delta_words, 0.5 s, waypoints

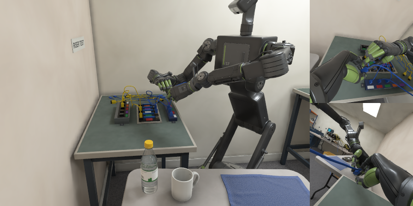R 86 365 1108, 35 71 -62, 16 -69 -70, 16, tips 15 25 124, 15 69 126, 6 43 75, -10 40 66, -21 39 60. L 100 372 1089, -17 67 73, 96 -6 28, 12, tips 15 -31 124, 24 -59 125, 6 -58 125, -10 -43 56, -22 -42 50. Base. Camera 553, 0 35 94, 100 1 0

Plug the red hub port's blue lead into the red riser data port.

R right 6 down 4 near 2 close 6t500505500i500494500m500500500r500500500l500500500 L right 0 close 12t501487496i499506498m500507497r500500500l501500501 B500500500
